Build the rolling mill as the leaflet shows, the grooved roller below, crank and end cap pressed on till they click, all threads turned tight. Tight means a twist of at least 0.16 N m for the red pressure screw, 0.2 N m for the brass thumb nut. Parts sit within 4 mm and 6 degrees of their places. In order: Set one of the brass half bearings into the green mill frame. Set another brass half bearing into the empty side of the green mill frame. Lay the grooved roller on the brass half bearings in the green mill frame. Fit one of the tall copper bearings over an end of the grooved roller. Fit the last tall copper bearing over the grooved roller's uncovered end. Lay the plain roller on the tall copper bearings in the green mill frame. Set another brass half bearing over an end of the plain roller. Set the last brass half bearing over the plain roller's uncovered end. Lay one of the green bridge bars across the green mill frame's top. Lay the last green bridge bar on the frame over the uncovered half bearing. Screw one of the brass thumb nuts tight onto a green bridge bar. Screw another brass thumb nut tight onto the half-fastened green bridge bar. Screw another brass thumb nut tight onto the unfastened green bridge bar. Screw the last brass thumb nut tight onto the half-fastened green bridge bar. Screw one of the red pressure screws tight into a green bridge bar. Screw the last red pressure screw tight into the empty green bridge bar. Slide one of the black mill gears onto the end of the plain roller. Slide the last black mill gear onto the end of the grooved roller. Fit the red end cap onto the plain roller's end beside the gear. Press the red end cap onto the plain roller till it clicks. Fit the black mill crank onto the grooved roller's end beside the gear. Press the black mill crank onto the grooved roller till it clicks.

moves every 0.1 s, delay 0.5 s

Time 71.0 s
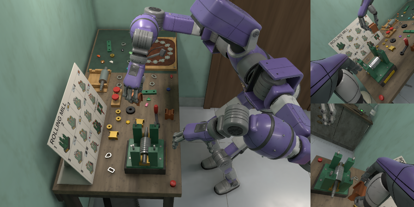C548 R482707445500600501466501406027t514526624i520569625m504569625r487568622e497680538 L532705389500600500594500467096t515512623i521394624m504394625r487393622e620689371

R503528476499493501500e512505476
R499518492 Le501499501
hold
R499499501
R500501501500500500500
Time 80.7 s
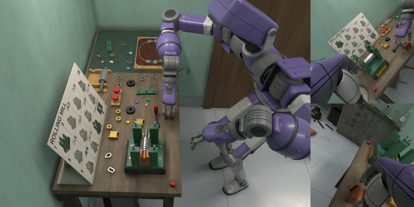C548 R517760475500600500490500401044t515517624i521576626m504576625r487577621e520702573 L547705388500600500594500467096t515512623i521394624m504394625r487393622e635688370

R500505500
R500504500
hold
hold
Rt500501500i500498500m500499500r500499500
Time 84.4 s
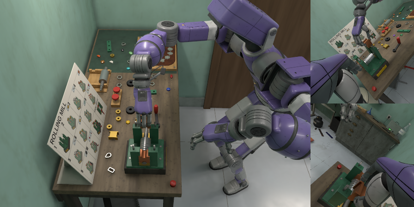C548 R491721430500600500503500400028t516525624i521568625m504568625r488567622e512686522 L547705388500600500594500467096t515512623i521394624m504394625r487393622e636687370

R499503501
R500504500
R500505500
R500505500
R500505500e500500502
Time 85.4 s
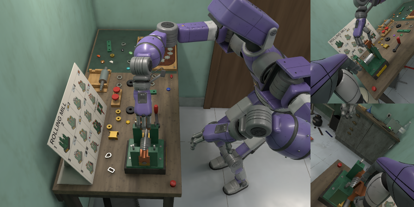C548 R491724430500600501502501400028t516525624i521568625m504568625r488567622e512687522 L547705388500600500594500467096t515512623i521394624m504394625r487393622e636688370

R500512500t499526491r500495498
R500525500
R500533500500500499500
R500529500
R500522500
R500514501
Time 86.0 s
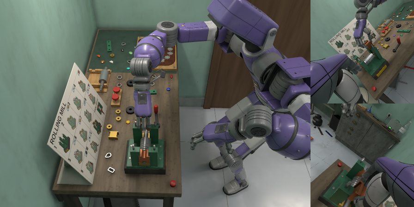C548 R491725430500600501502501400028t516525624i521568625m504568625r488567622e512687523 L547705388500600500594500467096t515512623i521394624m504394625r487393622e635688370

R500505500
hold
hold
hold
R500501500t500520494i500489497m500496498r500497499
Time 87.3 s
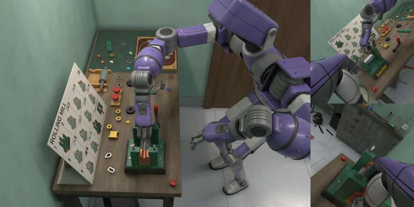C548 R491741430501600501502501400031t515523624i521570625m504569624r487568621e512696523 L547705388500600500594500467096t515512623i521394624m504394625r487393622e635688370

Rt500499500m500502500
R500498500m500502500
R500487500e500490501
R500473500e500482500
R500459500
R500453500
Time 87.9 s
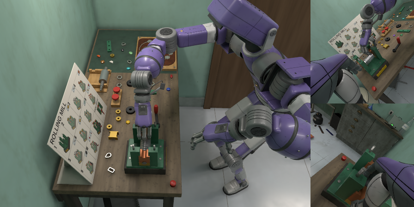C548 R491741430501600501502501400043t515517624i521575625m504575625r487576622e512696523 L547705388500600500594500467096t515512623i521394624m504394625r487393622e635688370

R500455500
R501464500
R500479500
R500493500
hold
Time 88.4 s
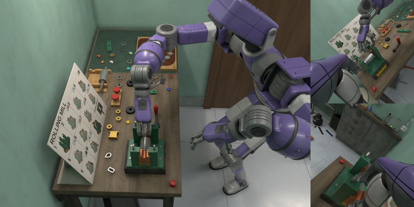C548 R491734430501600501502501400044t515517624i521576625m504577625r487577622e512690523 L547705388500600500594500467096t515512623i521394624m504394625r487393622e635688370

hold
hold
B502505500
B506513500
B509521500
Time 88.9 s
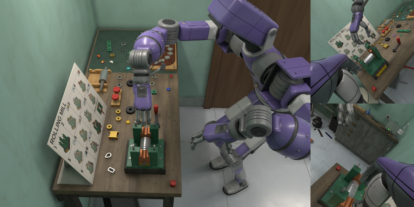C548 R491716430501600501502501400044t515517624i521576625m504577625r487577622e513683521 L547705388500600500594500467096t515512623i521394624m504394625r487393622e635688370

B510525500
B509523500
B506515500
hold
hold
hold
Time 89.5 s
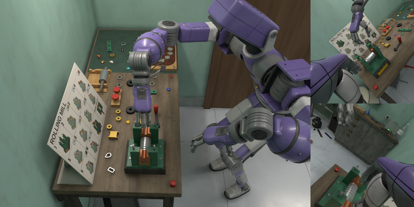C548 R491716426501600501502501400044t515517624i521576625m504577625r487577622e512683517 L547705384500600500594500467096t515512623i521394624m504394625r487393622e635688366

hold
hold
hold
hold
hold
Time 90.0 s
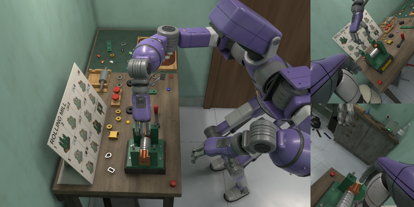C548 R490716418501600501502501400044t515517624i521576625m504577625r487577622e512683509 L547705376500600500594500467096t515512623i521394624m504394625r487393622e635688358

Rt500498500i500503500
Rt500491501i501511501m500506501r501492498
Rt500481501i502519501m501516501r501476485
Rt500475499i502521500m502524501r502464461
Rt500480498i502518498m502523499r502473454
Rr502489466
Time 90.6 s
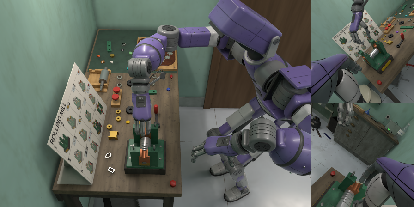C548 R491716418501600501502501400044t515517624i521576625m504577625r487577622e512683509 L547705376500600500594500467096t515512623i521394624m504394625r487393622e635688358

Rt500496499
Rr500500494
Rt500501500i500499500m500499500r500501496
R495500510500502500500t500506501i500493501m500493500
R488500523500505500500t500511501i500488501m500488500
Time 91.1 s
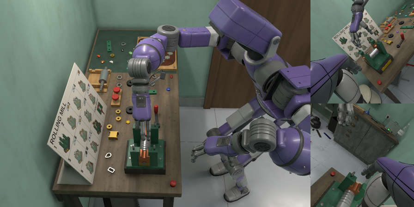C548 R491716418501600501502501400096t515490624i523603625m506603626r490539578e512683509 L547705376500600500594500467096t515512623i521394624m504394625r487393622e635688358

R479500540500510500500t500515501m500488500
R473501553500514500500t500513500i500496498m500488500e496499549
R469502561500518500500t500511500i500494499m500488500
R467503564500521500500t500506500i500490500m500488500
R467506565500523500500t500506500i500489500m500495500
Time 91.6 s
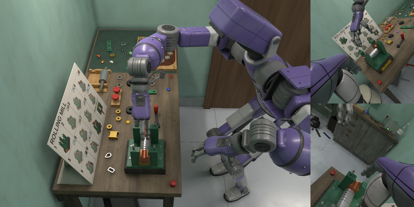C548 R489716421501600501500501400092t515492624i523598627m506602625r490540567e512683511 L547705376500600500594500467096t515512623i521394624m504394625r487393622e635688358

R468505563500524500500i500496500m500496500e510500548 Le500501500
R467506564500526500500t500504500i500497500e512499545
R469507562500526500500t500504500i500498500m500496500r500500499e513500539
R468510564501527500500t500499500i500499500m500499500
R467510564501527500500t499500500
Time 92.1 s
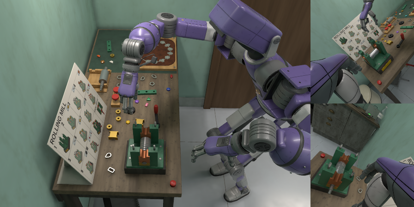C548 R475717450501600500470500405059t515510625i524584626m506582625r490540567e511684535 L547705376500600500594500467096t515512623i521394624m504394625r487393622e635688358

R468513563500527500500t500499500
R468515563500528500500e512503523
R468518562501527500500
R468521562501526501500
R469526560500524501500
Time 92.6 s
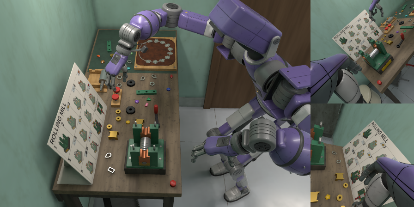C548 R459720480501600500433500425050t515514624i524580626m506579625r490540566e517685558 L547705376500600500594500467096t515512623i521394624m504394625r487393622e635688358

R471531557500523500500
R474539551501521500500e501510501
R477546543501518501500
R484546530501514501500
R492542516501510500500
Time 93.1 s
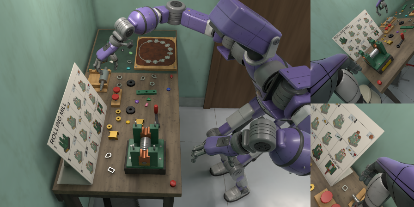C548 R441730515501600499405500469051t515513624i524580626m506580625r490540566e523688569 L547705376500600500594500467096t515512623i521394624m504394625r487393622e635688358

R497527505500506500500
R499511500
hold
R500500499
hold
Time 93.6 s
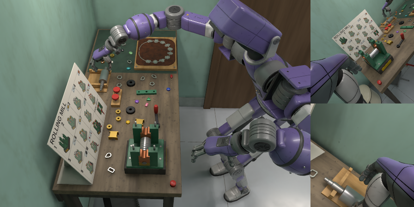C548 R431749537500600499400500499051t515513624i524580626m506580625r490540566e523695569 L547705376500600500594500467096t515512623i521394624m504394625r487393622e635688358

R500502500501500501500
R500504500
R500505501
R500505500
R500506500
R500506500
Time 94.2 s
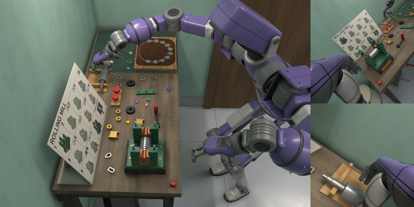C548 R430756538500600499400500505051t515513624i524580626m506580625r490540566e522697568 L547705376500600500594500467096t515512623i521394624m504394625r487393622e635688358

R500506500
R500506500
R500506500
R500506500
R500506499
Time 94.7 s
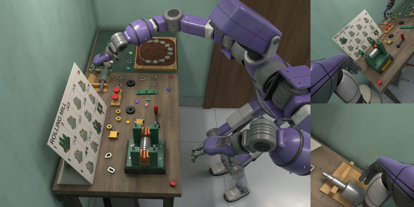C548 R430759538500600500400500505051t515513624i524580626m506580625r490540566e522698568 L547705376500600500594500467096t515512623i521394624m504394625r487393622e635688358

R500506500
R500506500
R500506500
R500506500
R500505500
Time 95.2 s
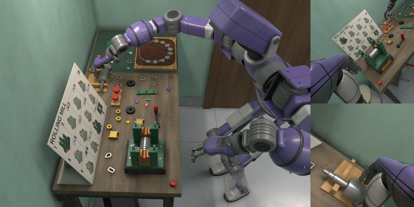C548 R430761538500600500400500505051t515513624i524580626m506580625r490540566e522700567 L547705376500600500594500467096t515512623i521394624m504394625r487393622e635688358

hold
hold
Rt500501500i500499500m500499500
Rt500506500i500494500m500494500
Rt500512500i500488500m500488500
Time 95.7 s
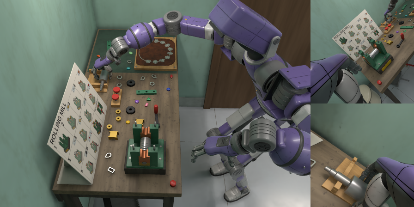C548 R430765538500600500400500505051t515513624i524580626m506580625r490540566e522701567 L547705376500600500594500467096t515512623i521394624m504394625r487393622e635688358

Rt500512500i500488500m500489500
Rt500504499i500498499m500498499
Rt501517496i499494498m500494497r500500498
Rt503530491i498488496m500488495r500500497
Rt503532489i498485496m499486495r500500497
Rt503533488i498483495m499483494r500500497
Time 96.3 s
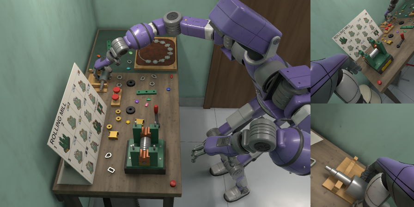C548 R430766538500600500400500505040t515519625i524574626m506574625r490540566e522701567 L547705376500600500594500467096t515512623i521394624m504394625r487393622e635688358

Rt503533489r500500497
Ri499483496r500500497
Rr500500497
hold
Rr500501498
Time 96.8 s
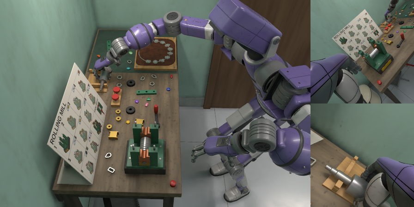C548 R430766538500600500400500505034t515522624i523572625m507572625r490540563e522701567 L547705376500600500594500467096t515512623i521394624m504394625r487393622e635688358

hold
hold
R500493500r500501499
R500486500
R500479500e502489504
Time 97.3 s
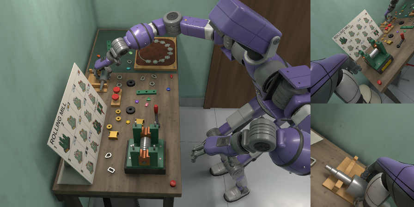C548 R430766538500600500400500505034t515522624i524571625m506571625r490540559e522701567 L547705376500600500594500467096t515512623i521394624m504394625r487393622e635688358

R500475500r499501499
R500477499
R500486499
hold
hold
hold
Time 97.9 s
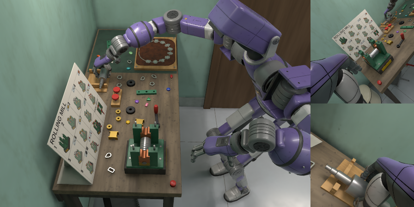C548 R430761539500600500400500505034t515522624i524571625m506571625r490542556e522700567 L546705376500600500594500467096t515512623i521394624m504394625r487393622e635688358

hold
hold
R501496500
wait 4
B501502498
B503506495
B505512491
B507517487
B509521483
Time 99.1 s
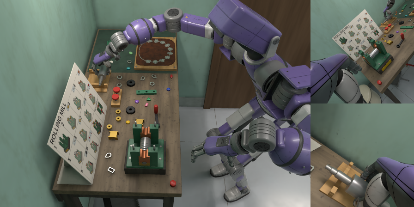C548 R430758538500600500400500505034t515522624i524571625m506572625r489543556e523698568 L546705376500600500594500467096t515512623i521394624m504394625r487393622e635688358

B511524480
B512527477
B513530475
B515534473
B516536472
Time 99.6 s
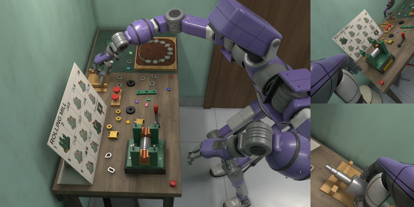C548 R431758538500600500400500508034t515522624i524571625m506572625r489543556e524698566 L543705373500600500593500464096t515512623i521394624m504394625r487393622e632688354

B517538469
B517538468
B517538469
B517539468
B518539468
